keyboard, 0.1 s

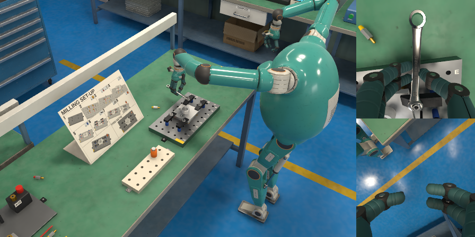R 600 1159 1988, -1 100 0, -35 -1 94, 30, tips 0 -24 130, 12 23 131, -12 23 130. L 11 1223 1622, -4 100 -4, 73 6 69, 8, tips 0 13 145, 12 -13 147, -12 -12 147. Base. Camera 1311, 1 66 75, 100 -1 0

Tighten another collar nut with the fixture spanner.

R> x1 L> a2 w1 x8
